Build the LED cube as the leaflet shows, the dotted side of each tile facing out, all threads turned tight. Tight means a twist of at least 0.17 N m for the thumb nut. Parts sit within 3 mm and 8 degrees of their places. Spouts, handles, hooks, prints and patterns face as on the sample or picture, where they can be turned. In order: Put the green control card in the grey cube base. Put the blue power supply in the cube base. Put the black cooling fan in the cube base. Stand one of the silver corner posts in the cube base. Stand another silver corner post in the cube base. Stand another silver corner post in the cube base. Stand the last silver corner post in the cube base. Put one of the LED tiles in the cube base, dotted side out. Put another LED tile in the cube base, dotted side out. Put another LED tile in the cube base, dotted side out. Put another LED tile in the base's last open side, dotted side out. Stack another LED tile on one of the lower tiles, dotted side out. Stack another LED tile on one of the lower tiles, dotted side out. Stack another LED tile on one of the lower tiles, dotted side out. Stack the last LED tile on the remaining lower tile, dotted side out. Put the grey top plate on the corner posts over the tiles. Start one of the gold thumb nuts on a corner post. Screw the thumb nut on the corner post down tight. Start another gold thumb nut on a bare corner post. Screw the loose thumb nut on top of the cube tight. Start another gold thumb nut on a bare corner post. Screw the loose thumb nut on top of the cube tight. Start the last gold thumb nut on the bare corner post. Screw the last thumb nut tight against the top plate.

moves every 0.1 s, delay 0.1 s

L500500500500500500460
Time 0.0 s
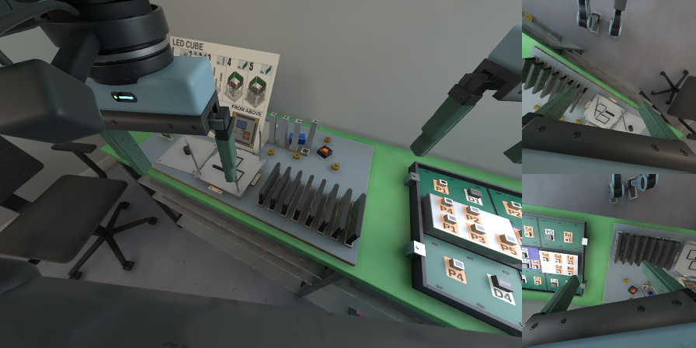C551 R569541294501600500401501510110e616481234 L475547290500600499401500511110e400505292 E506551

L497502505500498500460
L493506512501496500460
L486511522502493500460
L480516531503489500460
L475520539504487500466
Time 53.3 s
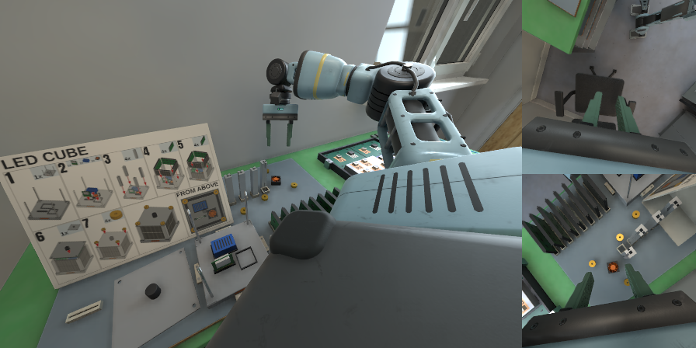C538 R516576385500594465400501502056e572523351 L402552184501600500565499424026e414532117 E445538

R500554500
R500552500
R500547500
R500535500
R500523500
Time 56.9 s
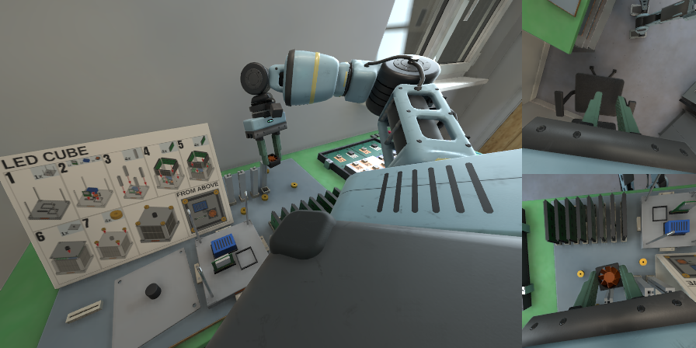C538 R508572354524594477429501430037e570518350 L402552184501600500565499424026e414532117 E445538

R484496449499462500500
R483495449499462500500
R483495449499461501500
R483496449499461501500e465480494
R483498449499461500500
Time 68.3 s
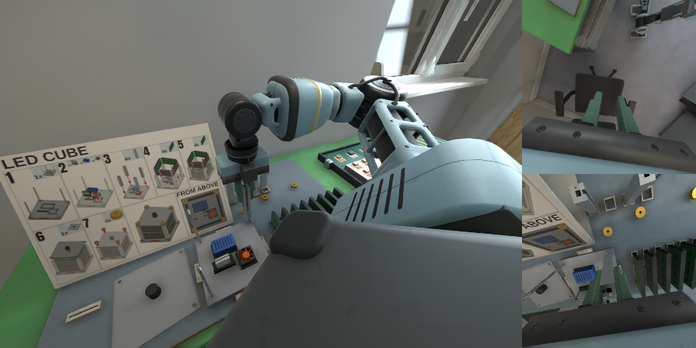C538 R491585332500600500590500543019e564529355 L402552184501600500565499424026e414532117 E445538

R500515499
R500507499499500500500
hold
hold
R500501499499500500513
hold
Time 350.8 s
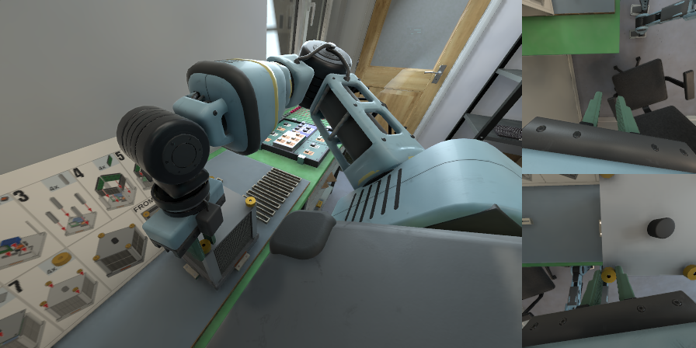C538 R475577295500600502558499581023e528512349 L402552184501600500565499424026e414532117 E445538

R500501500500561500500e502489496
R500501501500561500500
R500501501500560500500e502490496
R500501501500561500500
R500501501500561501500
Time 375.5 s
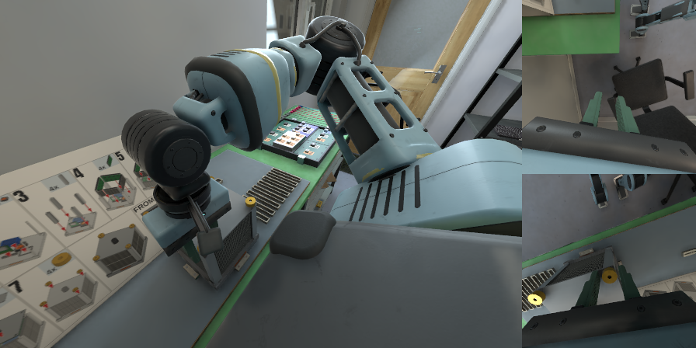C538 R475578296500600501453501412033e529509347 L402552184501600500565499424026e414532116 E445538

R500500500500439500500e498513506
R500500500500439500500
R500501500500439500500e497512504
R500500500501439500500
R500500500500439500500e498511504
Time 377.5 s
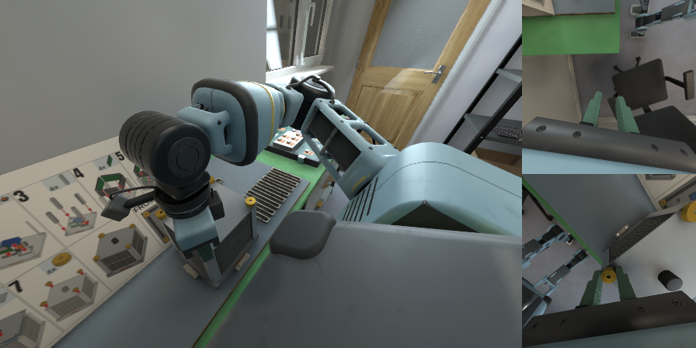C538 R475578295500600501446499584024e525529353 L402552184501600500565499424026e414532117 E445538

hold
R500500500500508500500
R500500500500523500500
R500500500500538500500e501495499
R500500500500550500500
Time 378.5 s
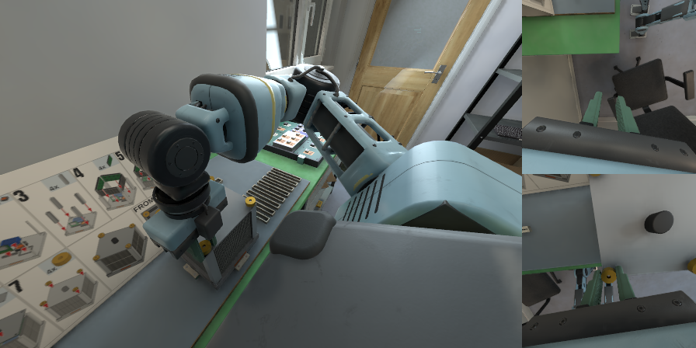C538 R475578295500600501565499576024e526523352 L402552184501600500565499424026e414532117 E445538

R500500501500560500500
R500500501500560500500e503491498
R500500501500561500500
R500500501500561500500e502490497
R500500501500561500500
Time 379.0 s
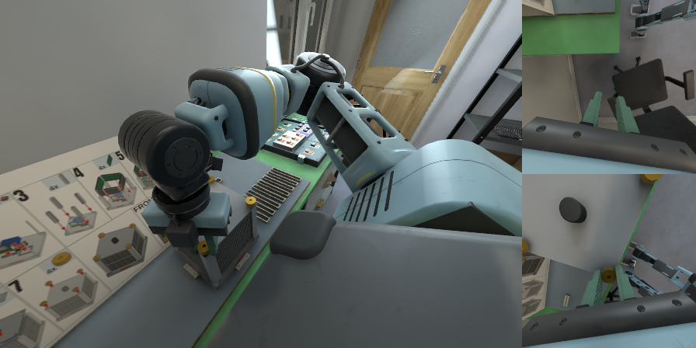C538 R475578295500600501597500475024e527517351 L402551184501600500565499424026e414532117 E445538

R500500501500561500500e502491497
R501500501500561500500
R501500501500561500500e502490496
R501500501500561500500
R501500501500560500500e502490496
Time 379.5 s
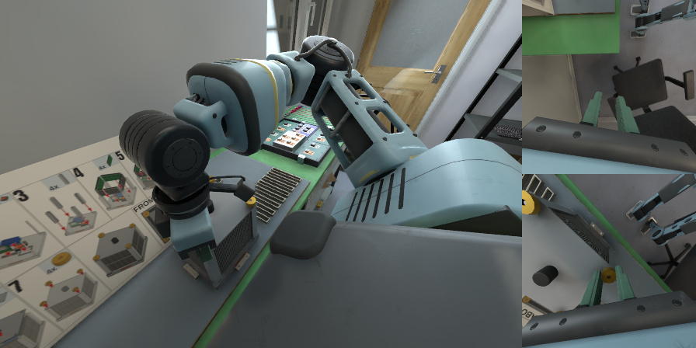C538 R475578295500600501530501405024e528513349 L402552184501600500565499424026e414532117 E445538

R501500500500560500500
R501500500500561500500e502487494
R501500500500561500500
R501500500500561500500e502488494
R500500499500561500500
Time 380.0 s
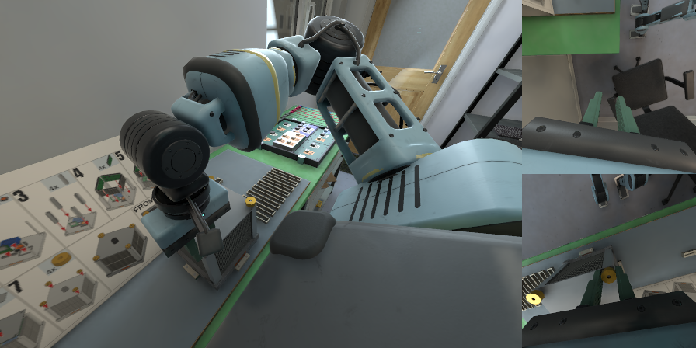C538 R475578296500600502420501440024e530505345 L402552184501600500565499424026e414532116 E445538

R500500499500561500500e502487494
R500500499500560501500
R500500499500556501500
R500500499500548501500e502488492
R499500499500535501500
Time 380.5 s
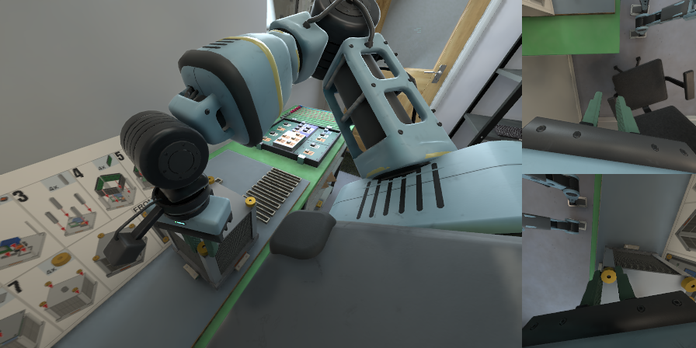C538 R475578296500600502409499542024e530497341 L402552184501600500565499424026e414532116 E445538

R499500499500517501500
hold
hold
R499500499500500501510
R499500499500500501509
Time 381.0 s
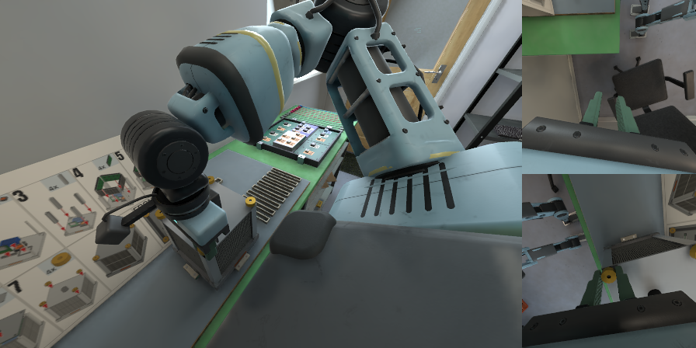C538 R475578296500600502421499561025e530496340 L402551184501600500565499424026e414532116 E445538

hold
R500499500500499500500
R500499501500498500500
R500500501500487500500
R500500500500473500500
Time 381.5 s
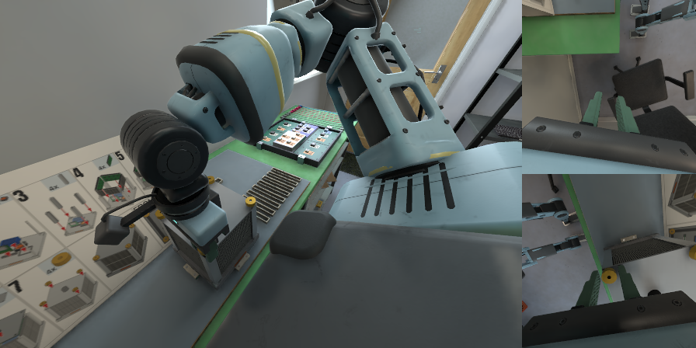C538 R475578295500600502421499561033e530496340 L402552184501600500565499424026e414532117 E445538

R500500500500458500500e499512509
R500500500500448500500
R500501500500444500500e498516509
R500501500500443499500
R500500500500443499500e498514508
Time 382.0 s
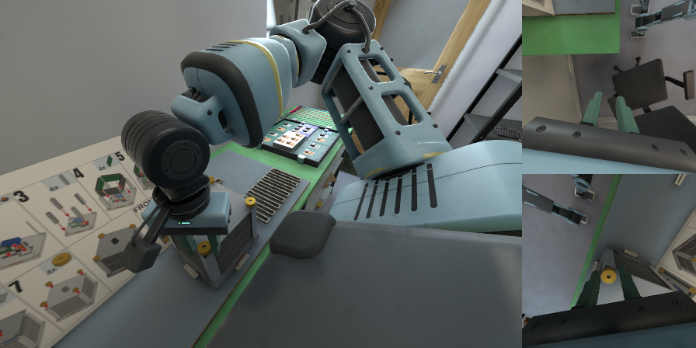C538 R475578295500600501403500477033e530503345 L402552184501600500565499424026e414532116 E445538

R500500500500443500500
R501500501500442500500e499513507
R501500500500442500500
R500500500500443500500e498512505
R500500500501443500500
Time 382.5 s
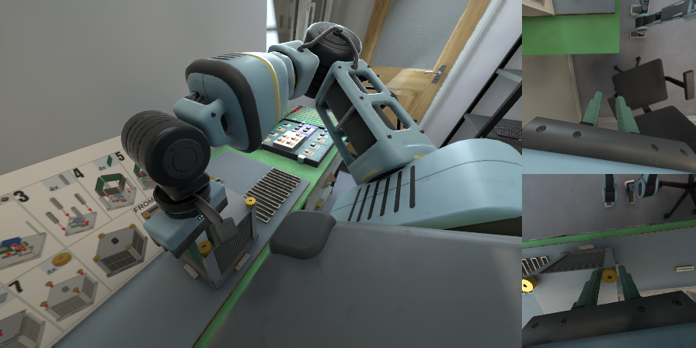C538 R475579295500600501472501404033e529510348 L402552184501600500565499424026e414532116 E445538

R500500500500442500500e498513505
R500500500500442500500
R500501501500443500500e497513504
R500500500501444500497
R500500500500451500500
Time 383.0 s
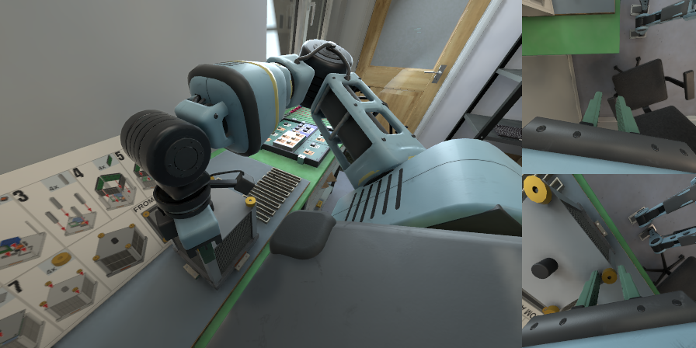C538 R475578296500600501570501429033e528516350 L402552184501600500565499424026e414532116 E445538

R500500500500461500470e499507502
R500500500500477500500
hold
hold
R500500500500502500500
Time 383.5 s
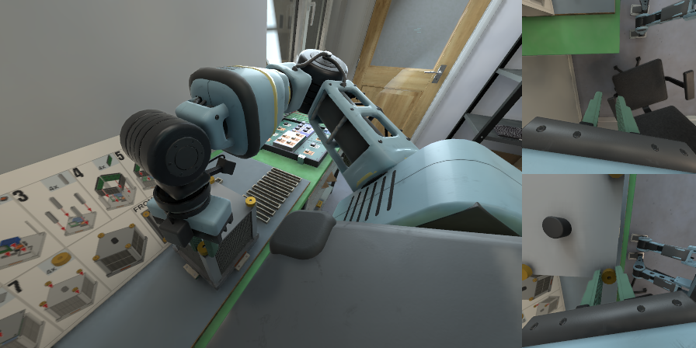C538 R475578296500600501595501469024e528518351 L402552184501600500565499424026e414532116 E445538

R500500500500512500500
R500500500500526500500
R500500500500540500500e501494498
R500500500500550500500
R500500500500554500500e501492497
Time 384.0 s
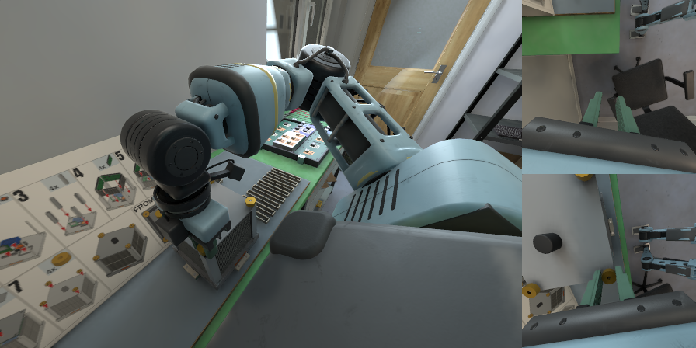C538 R475578296500600501572501431024e528515350 L402552184501600500565499424026e414532117 E445538

R499500500500556500500
R499500500500556500500e501490496
R499500501500556500500
R499500501500556500500e502490496
R500500501500555500500
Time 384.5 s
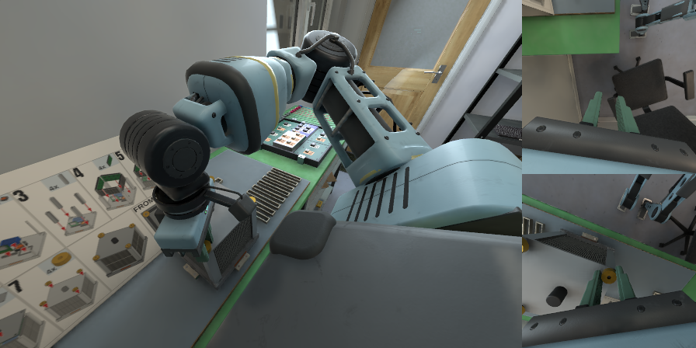C538 R475578295500600501479501402023e529509348 L402552184501600500565499424026e414532117 E445538

R500500501500548500500e502491496
R500500501500539500500
R500500501500524500500
hold
hold
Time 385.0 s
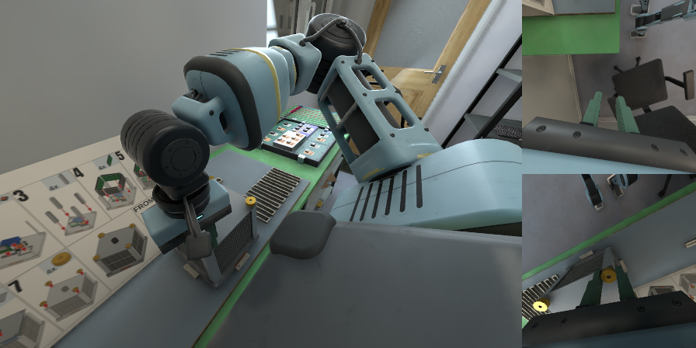C538 R475578296500600501423500436024e530506346 L402551184501600500565499424026e414532117 E445538

R501500500501508500500
R501500500501515500500
R500500500500518500500e500498499
R500500501500517500500
R500500501500510500500
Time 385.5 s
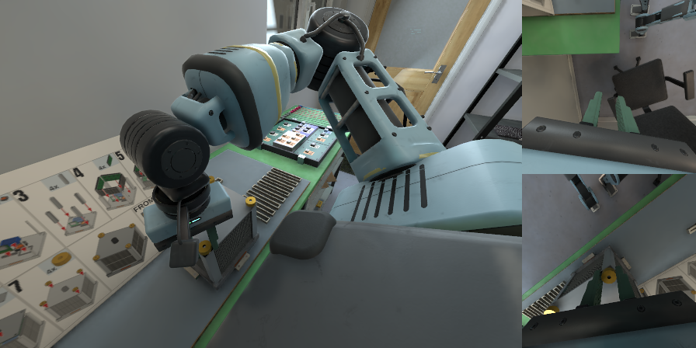C538 R475578295500600502413501450024e530505345 L402551184501600500565499424026e414532117 E445538

hold
R501500500500501500500
hold
hold
R500500500500506500500
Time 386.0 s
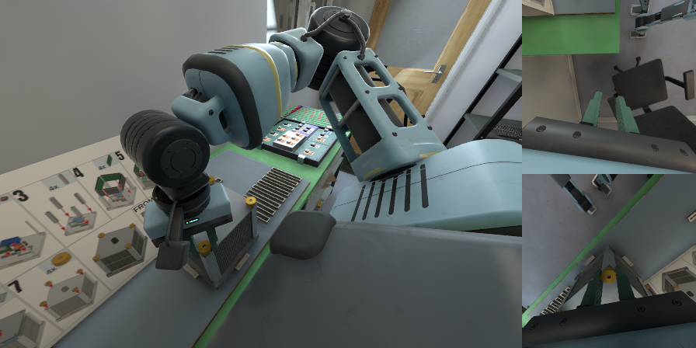C538 R475578296500600501409500459023e530504345 L402552184501600500565499424026e414532117 E445538

R500500500500514500500
R500500500500517500500
R500500500500517500500
R500500500500512500500
hold
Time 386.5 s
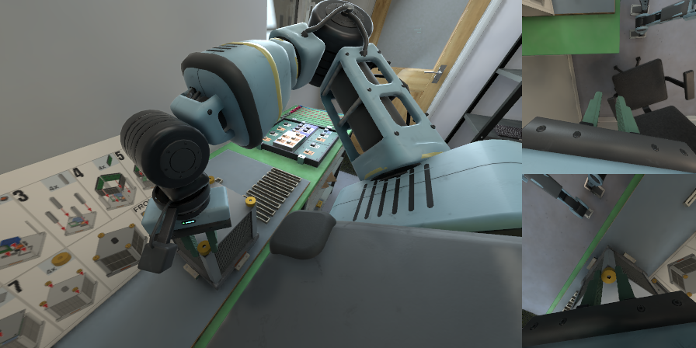C538 R475578296500600501402500480023e530502344 L402551184501600500565499424026e414532117 E445538

hold
R500500500500501500513
Re500503502
hold
R500500500500501500500
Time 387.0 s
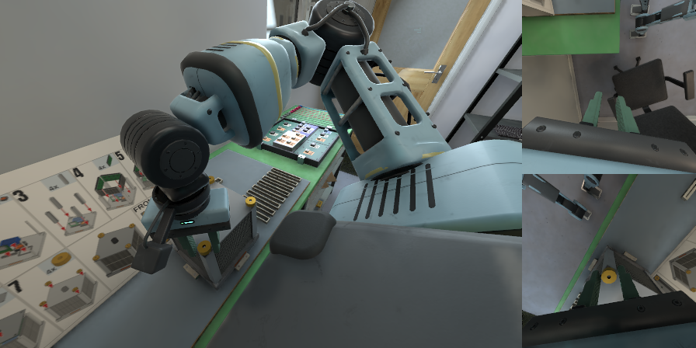C538 R475578295500600501402500482036e530503344 L402551184501600500565499424026e414532117 E445538

R500499500
R500492500
R501484501
R504473505500499500500
R508465511500499500540
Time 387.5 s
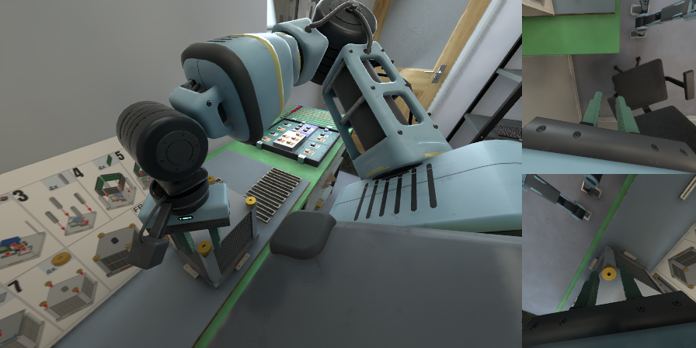C538 R476573296500600502401500483036e533500344 L402551184501600500565499424026e414532117 E445538

R516466522500499500540e534502507
R524471532500500500540e543511511
R526475535500500500527e543513509
R524478532e537513506
R518484524
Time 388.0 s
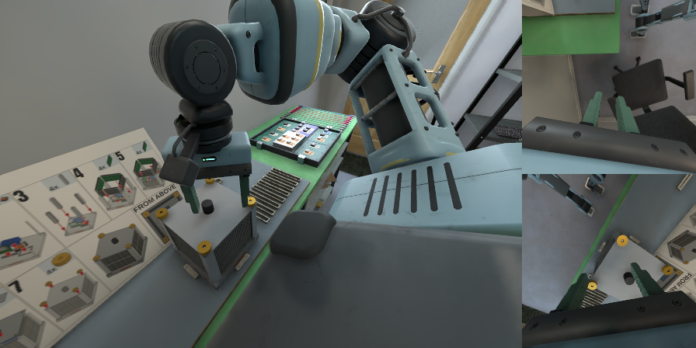C538 R484559308499600501402499482080e550503347 L402552184501600500565499424026e414532116 E445538

R512490516
R505495508
R501498502
hold
hold
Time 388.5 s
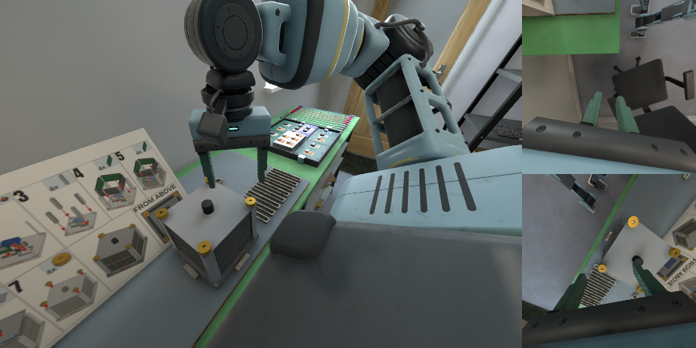C538 R490554315500600501402500482080e559507348 L402552184501600500565499424026e414532116 E445538

hold
hold
hold
hold
hold
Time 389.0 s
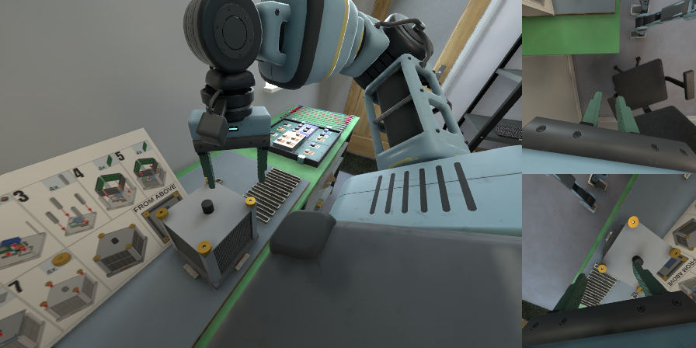C538 R490554315500600501402500482080e558507348 L402552184501600500565499424026e414532116 E445538

hold
hold
hold
hold
hold
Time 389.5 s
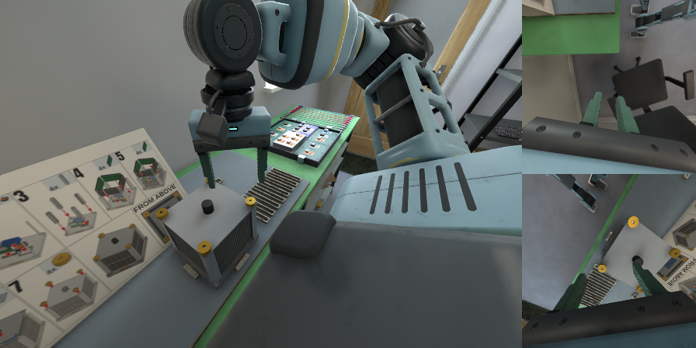C538 R490554315500600501402500482080e558507348 L402552184501600500565499424026e414532116 E445538

done
